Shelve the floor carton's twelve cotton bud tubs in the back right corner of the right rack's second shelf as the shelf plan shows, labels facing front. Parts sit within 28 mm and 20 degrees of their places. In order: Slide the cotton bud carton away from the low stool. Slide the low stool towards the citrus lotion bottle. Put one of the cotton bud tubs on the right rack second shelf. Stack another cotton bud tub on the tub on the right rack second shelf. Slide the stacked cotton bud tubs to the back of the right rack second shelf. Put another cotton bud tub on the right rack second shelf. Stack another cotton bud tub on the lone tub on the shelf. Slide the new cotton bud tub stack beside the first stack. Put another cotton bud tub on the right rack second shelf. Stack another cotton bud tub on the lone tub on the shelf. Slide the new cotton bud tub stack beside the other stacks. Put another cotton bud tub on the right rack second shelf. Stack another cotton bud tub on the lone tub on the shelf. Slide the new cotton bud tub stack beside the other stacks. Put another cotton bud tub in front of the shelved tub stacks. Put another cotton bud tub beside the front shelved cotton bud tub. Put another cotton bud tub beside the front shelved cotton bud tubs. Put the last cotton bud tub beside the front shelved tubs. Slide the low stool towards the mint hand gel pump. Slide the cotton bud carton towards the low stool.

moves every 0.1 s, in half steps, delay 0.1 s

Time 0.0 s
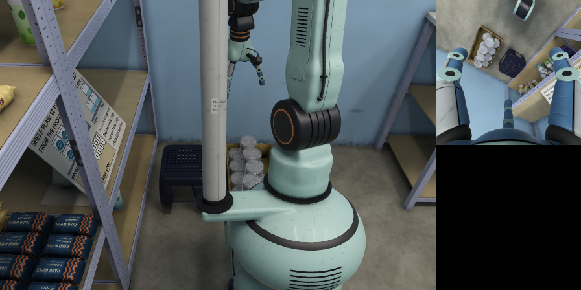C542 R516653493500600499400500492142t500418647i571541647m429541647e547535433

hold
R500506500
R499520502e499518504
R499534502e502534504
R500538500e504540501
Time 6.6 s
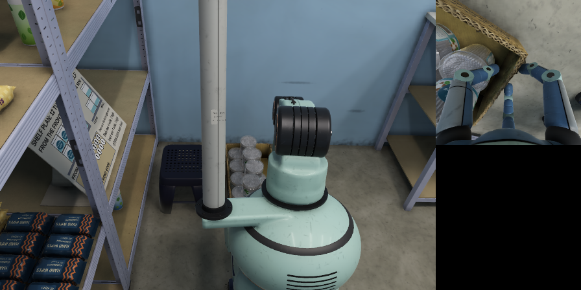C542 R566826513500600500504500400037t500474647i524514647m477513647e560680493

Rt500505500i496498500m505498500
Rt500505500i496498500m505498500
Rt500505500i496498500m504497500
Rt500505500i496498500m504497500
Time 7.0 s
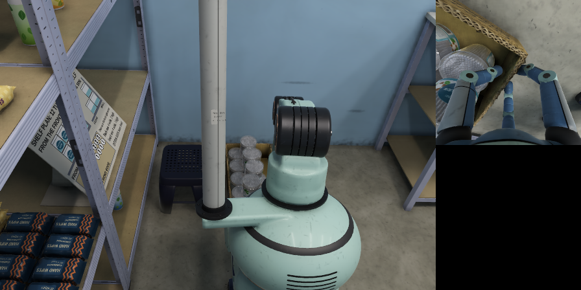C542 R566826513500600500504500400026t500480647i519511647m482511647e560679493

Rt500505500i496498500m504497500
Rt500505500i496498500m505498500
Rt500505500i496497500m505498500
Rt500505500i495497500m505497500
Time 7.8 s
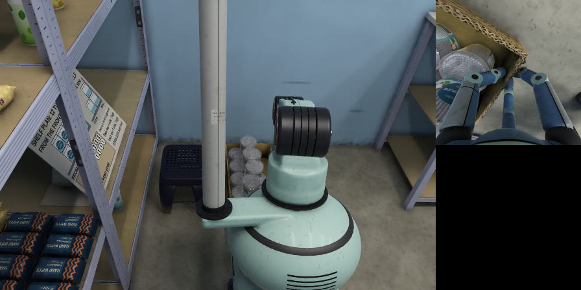C542 R566826513500600500504500400008t500486647i510506647m491506648e560679493

Rt500509496i489494494m510493493
Rt500517491i478487486m520487484
Rt500523486i472483478m526483475
Rm525484478
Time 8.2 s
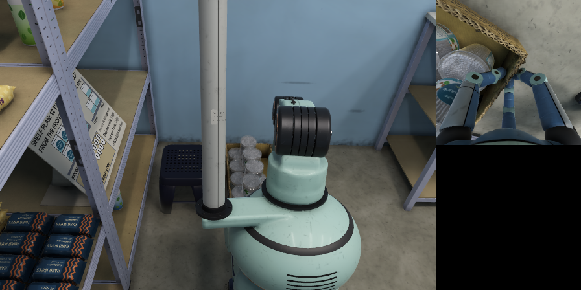C542 R566827513500600500504500400001t500488646i506504645m495504646e560680492

Ri475485480
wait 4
R501498503
hold
hold
Ri476485480 B500499500
B500496500
B501492500
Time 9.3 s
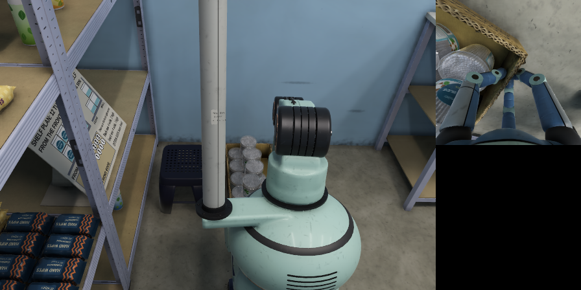C542 R567827513500600500504500400001t500488645i506504645m495504646e560680492

B502488500
B502484500
B502480500
R503496499500500500500 B503476500
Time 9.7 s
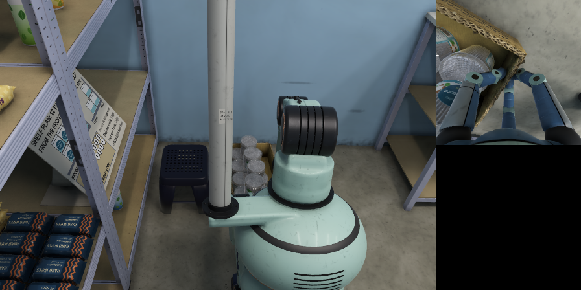C542 R571827514500600500504500400001t500488646i506504645m496504646e565680493

B503473499
R500498500 B503471499
Rm524484478 B503469500
B504466500
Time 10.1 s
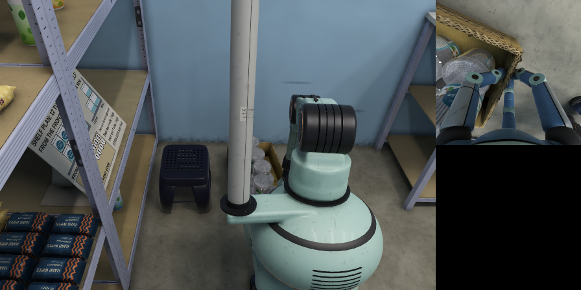C542 R583827517500600500504500400001t500488646i506503645m496504646e577680496

B504464500
B504463500
B504463500
B505463499
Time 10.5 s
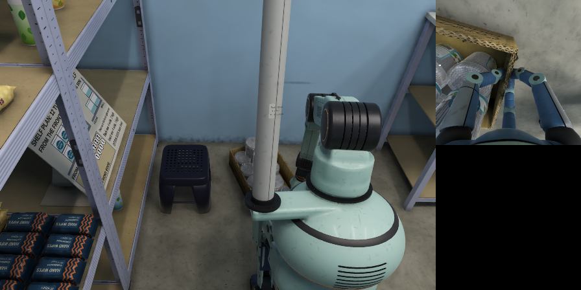C542 R598827520500600500504500400001t500488646i507502645m497505645e592680499

B505462499
B504463500
B504465500
Rt500522487m520482480 B504467500
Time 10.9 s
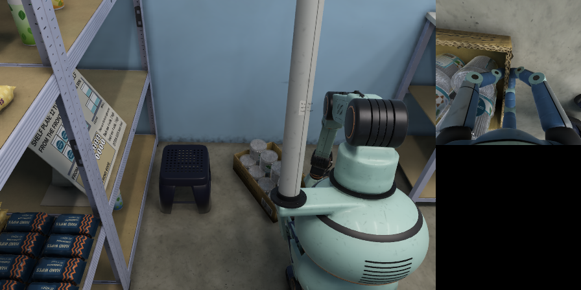C542 R614827523500600500504500400002t500487646i508501645m499506644e608680502

Rm518482481 B504468500
Rm517481482 B503471500
Rm515481484 B503474499
Rm514480484 B502477499
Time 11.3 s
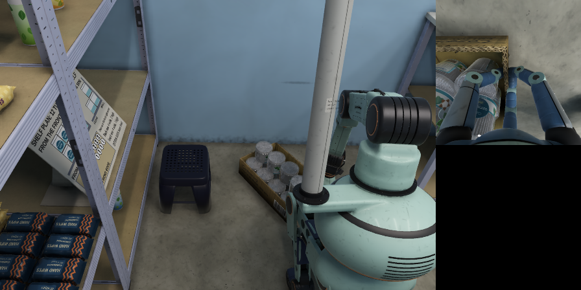C542 R628827526500600500505500400003t500487646i508500645m502507643e622680505

Ri472490479m513479485 B502481500
B502484500
Rm511478486 B502488500
B501493500
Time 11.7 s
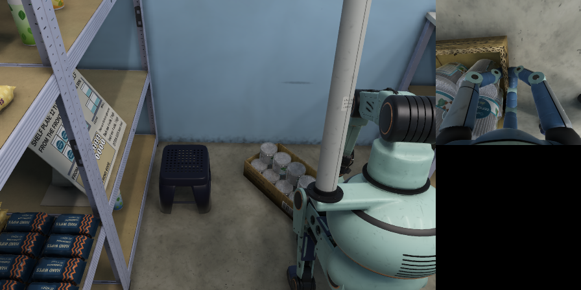C542 R637827528500600501505501400004t500486646i509499645m503508642e631680506

Rt501523486m509476486 B500497500
hold
R506498495
Rt501524486m508475487
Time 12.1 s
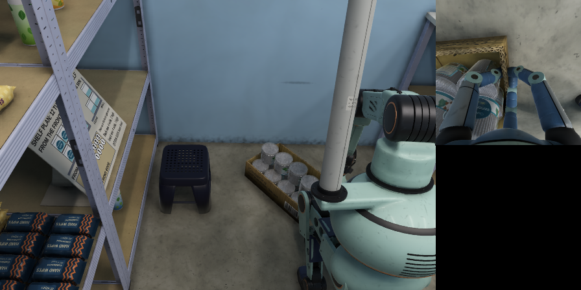C542 R639827528499600501506501400004t500486646i509499645m503507642e633680507

hold
Rt501524486i472492479m507474487
Rt501524486
Rt501524485m506474486
Rt501524485m506473487
Rt501525485m505473487
R500500500500500500500t502525485i473491480m506474487
Rt502525485m505474487
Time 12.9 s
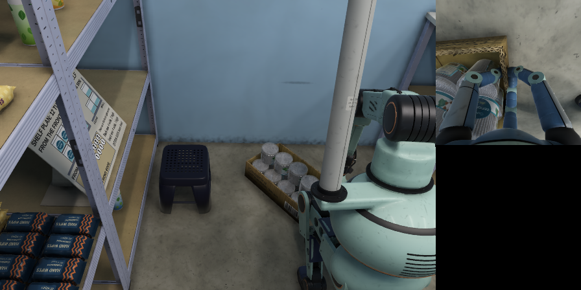C542 R639827528499600501506501400004t500486646i509499645m503507643e633680507

Rt502524485i473492481m504473487
Rt502524485m504472488
Rt502523486i475491482m505474488
Rt501512495i487496493m505490495
Rt500499500i501500500m499500500
Rt500497500i503501500m497501500
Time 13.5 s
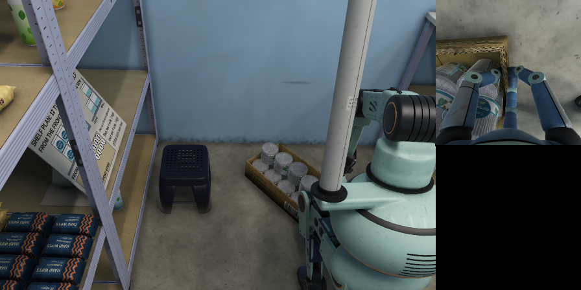C542 R639827528499600501507501400005t500486646i509499645m503508643e633680507

Rt500496500i504501500m494501500
Rt500490500i510507500m482506502
Rt500489500i509508501m477505503
Rt500493500i507509501m475505504
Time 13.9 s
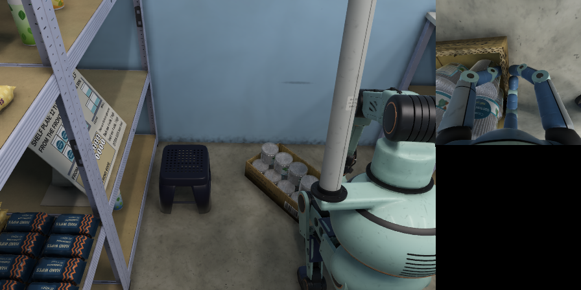C542 R639827528499600501506501400018t500478647i516503645m496513643e633680507

Rt500501500i503506501m478502503
R497492501t500496500i507508500m474503501
R496478502i506506500m477500501
R497452505m479497500
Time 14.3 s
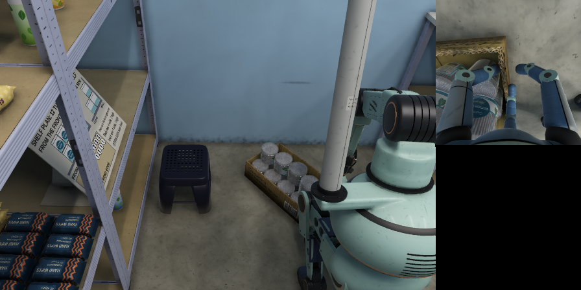C542 R639826528499600501506501400041t500473647i523512646m475522645e633679507

R498424503t500496500i504503500m484493500
R498408503t500486500i513508500m478499498
R498402499t500475500i522513500m479507498
R487402498499490504500t500466500i530517500m482515500
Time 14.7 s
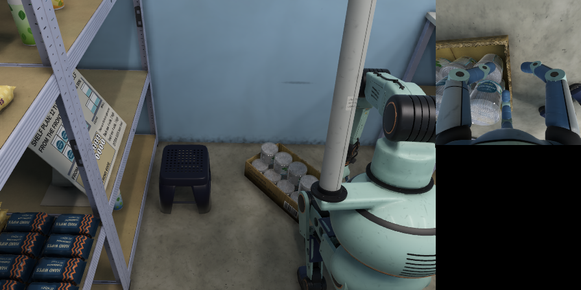C542 R639809530500600501506501400068t500462647i532518646m453520645e633664514

R465406498500474507500t500476500i523513500m491512502
R431426498500452510500t500486500
R399456498500428514500
R384478495499414516500
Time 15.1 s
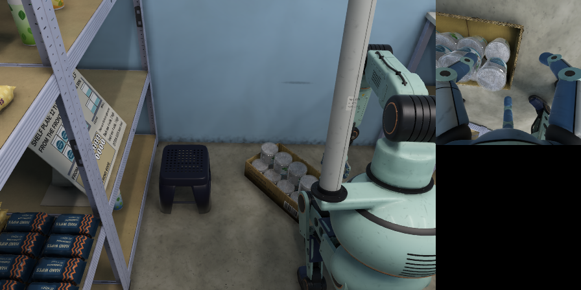C542 R627791531494600500533503406119t500433647i558533647m440534646e629644518

R384490488497410515500m501500500
R387496481495410511500
R392496474495412507500
R394494471499412504500
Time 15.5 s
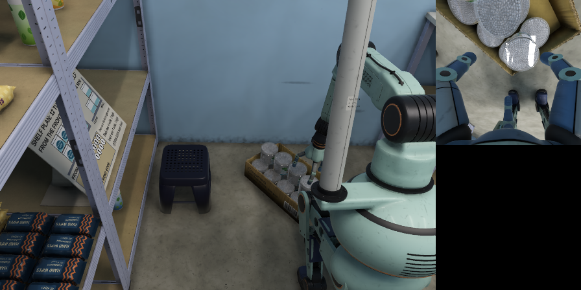C542 R602789528487599491585506448120t500432647i559533647m441534646e614642518

R392492467503410502500
R384488464508410503500
R379484460509412504500
R380480459509416504500
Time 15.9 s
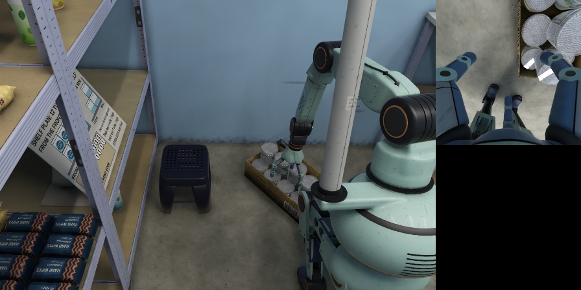C542 R577787520493599487599509514120t500432647i559533647m441534646e594640515

R379476453508418506500
R383472448507420505500
R384468442507418505500
R388466437508418503500
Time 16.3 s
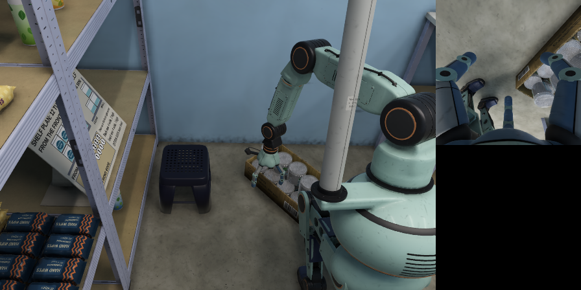C542 R551781510497600491570509571120t500432647i559533647m441534646e574635506

R392466435509420501500
R398482437509424501500
R407506441511430502500
R435526457509450501500
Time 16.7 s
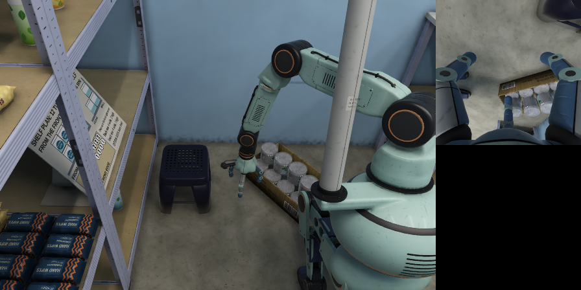C542 R528776497500600497518503598120t500432647i559533647m441534646e557631493

R469534478504476501500
R490528493502492501500
hold
hold
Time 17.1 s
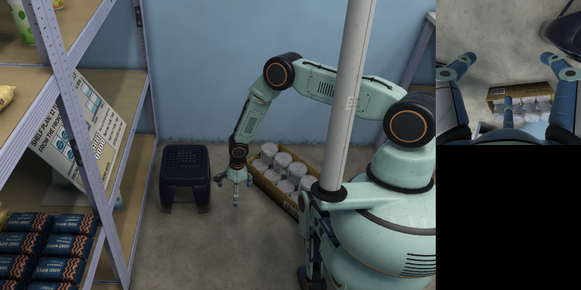C542 R522782492500600500500500600120t500432647i559533647m441534646e551638486

hold
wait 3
R500502500
hold
hold
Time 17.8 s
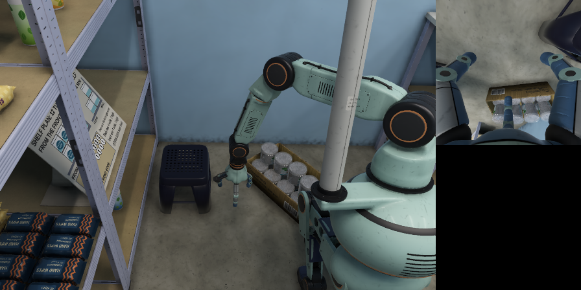C542 R522782493500600500500500600120t500432647i559533647m441534646e551638486

hold
B500502500
B500506500
B500511500
B500517500
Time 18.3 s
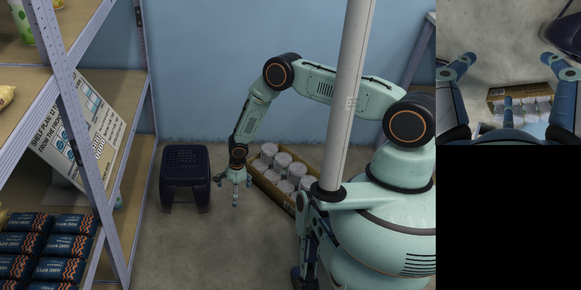C542 R521782492500600500500500600120t500432647i559533647m441534646e550638486

B501523500
B501527500
B501530500
B500533500
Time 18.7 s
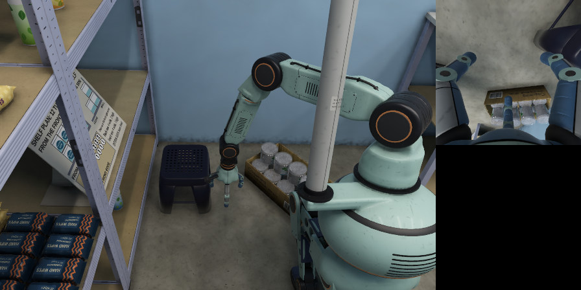C542 R511782492500600500500500600120t500432647i559533647m441534646e540638485

B500535500
B501535501
B501534501
B501533500
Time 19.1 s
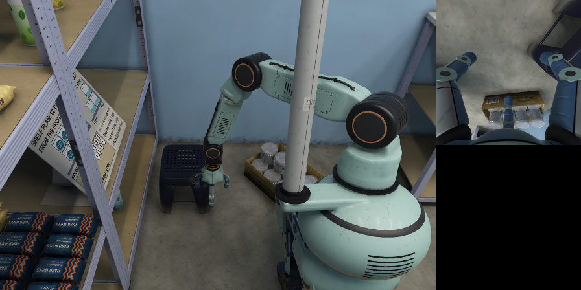C542 R496782491500600500500500600120t500432647i559533647m441534646e525638484

B500531500
B500528500
B501524500
B501520500
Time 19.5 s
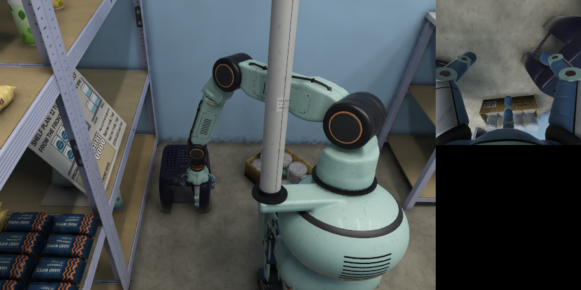C542 R482782490500600500500500600120t500432647i559533647m441534646e511638483

B500514500
B500508500
B501504500
B509506500
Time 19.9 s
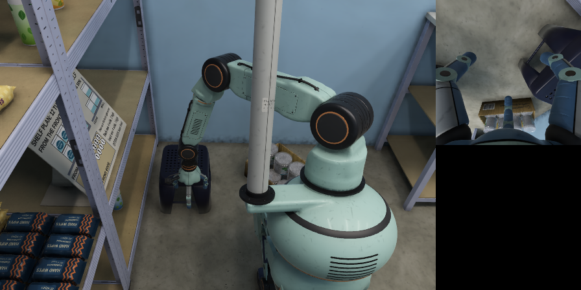C542 R476782490500600500500500600120t500432647i559533647m441534646e505638483

B520513500
B530521500
B533524499
B529520499
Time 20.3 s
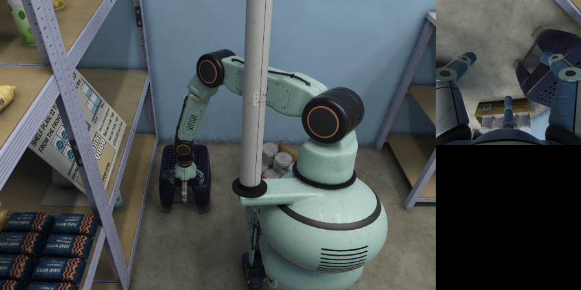C542 R470782497500600500500500600120t500432647i559533647m441534646e499638490

B518512500
hold
hold
hold
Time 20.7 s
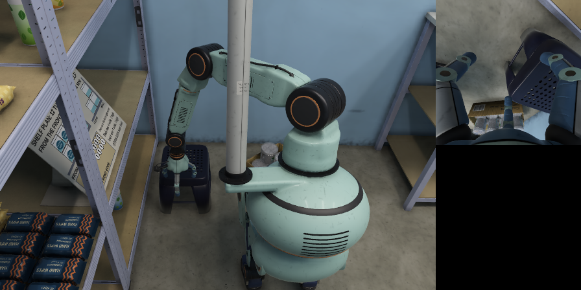C542 R463783505500600500500500600120t500432647i559533647m441534646e492638499

hold
hold
hold
R500508500
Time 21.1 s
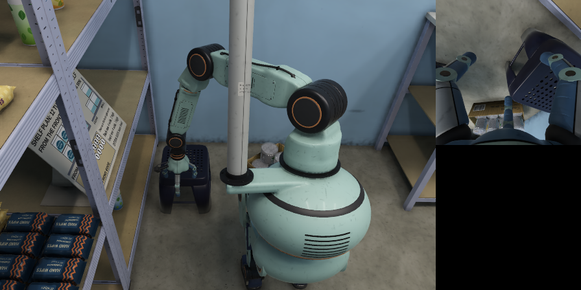C542 R464782505500600500500500600120t500432647i559533647m441534646e493638498

R502518501
R503534502
R502546504
R501556503
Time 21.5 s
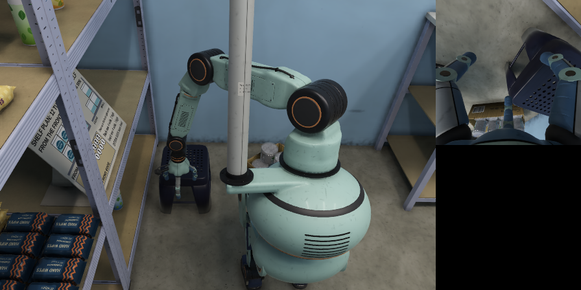C542 R464788505500600500500500600120t500432647i559533647m441534646e493642498

R501558503
R500550510
R500538524
R500520542
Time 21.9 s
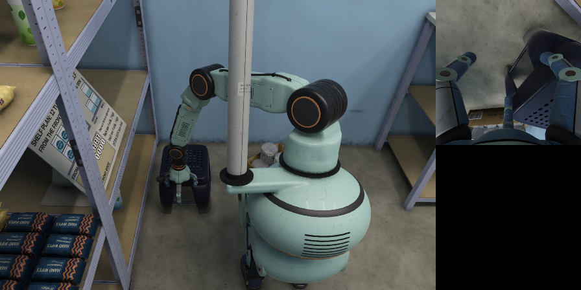C542 R464799507500600500500500600120t500432647i559533647m441534646e494655497

R499506555
R499500562i500502500
R500500563
R500500563i500502500m500501500
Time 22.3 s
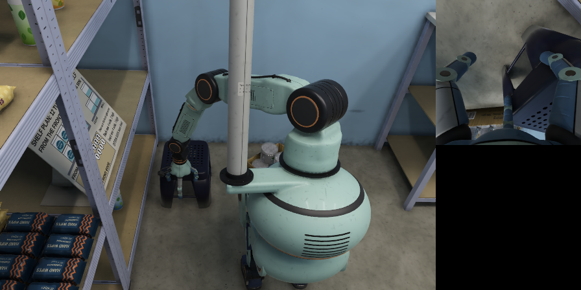C542 R464801519500600500500500600119t500432647i559533647m441533646e498660499

R500500563
R500500560
R500500560
R499500558m500502500
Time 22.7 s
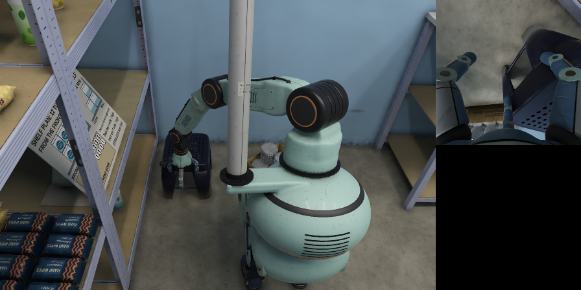C542 R464801532500600500500500600120t500432647i559534647m441533647e503666501

R500500553
R501502537i499502499
R500500524
R499500512i500501499
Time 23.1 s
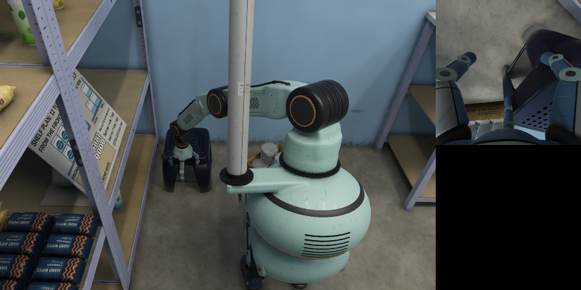C542 R464801542500600500500500600120t500432647i559535646m441535647e508676500

Ri501500500
Rm500499500
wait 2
Ri500499500
R501502498
hold
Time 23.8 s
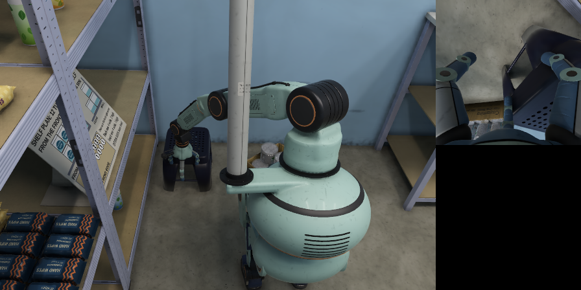C542 R464801543500600500500500600120t500432647i559534646m441534647e508677499

R501500498
hold
hold
R499496494
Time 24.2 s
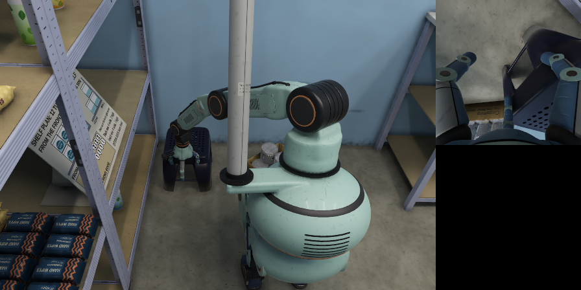C542 R464801543500600500500500600120t500432647i559534646m441534647e508677500

R498488489
R496462488
R499436487t500504499i495497500m505498500
R517414497498502499500
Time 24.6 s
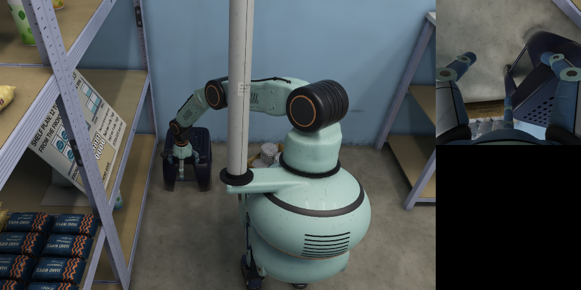C542 R464795541500600500500500600120t500432647i559534646m441534647e506669503

R542412510495506497500t500504499m504498500
R578442524492510497500t500499500m501499500
R609480532491514496500t500503501i492495501m507495501
R621504532491514496500t500501500i499500500m501499500
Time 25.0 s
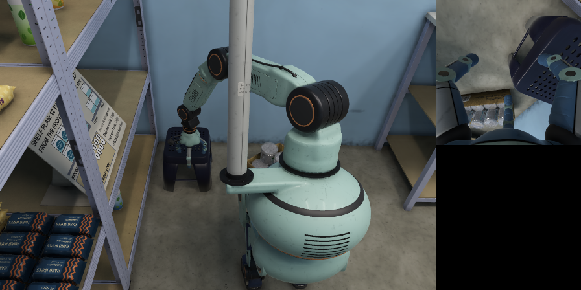C542 R476781543500600497506503600111t500435646i554531646m445532647e508645512

R622514528491516496500t500504501i494497501m506497501
R622520523491516496500t500500499i503502500m497502500
R624522517492516497500t500499500
R625522513492516497500t500499500
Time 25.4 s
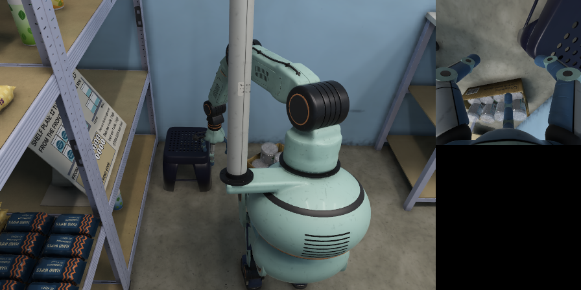C542 R503784548502600490518509598104t500438647i551530647m448530647e522644521

R624522510492516497500
R624522503494518498500
R626520500496518499500
R626518497496518499500
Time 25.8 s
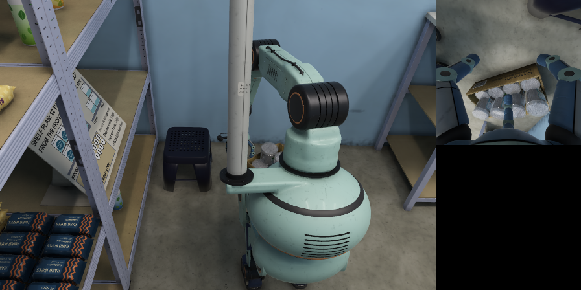C542 R531789549501599485530514594108t500437647i553531647m446531647e539646527

R627516492496518499500
R624514486496518499500
R625514481496518499500
R624512476496518499500
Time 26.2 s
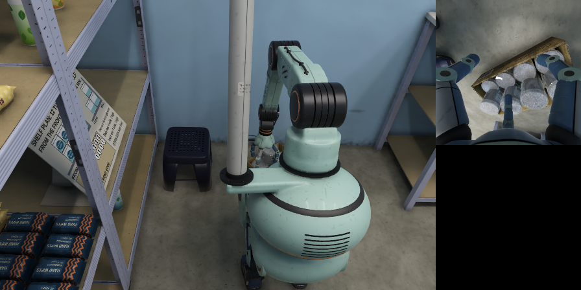C542 R558792547498598482543517588108t500437647i554531647m446531647e558648530

R623510473498518499500
R621508469500518500500
R621506465500520500500
R619506458498520499500
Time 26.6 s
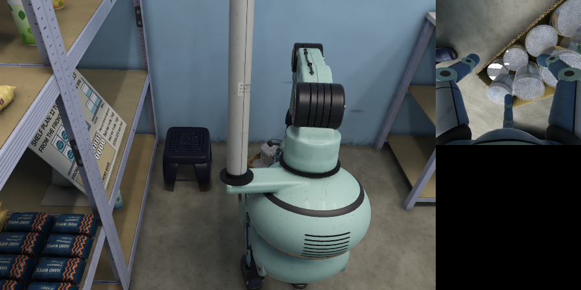C542 R585794540494598481555519581108t500437647i554531647m446531647e577649529

R618504452499520497500
R616500451501520498500
R617498447503520499500
R615496443502520497500
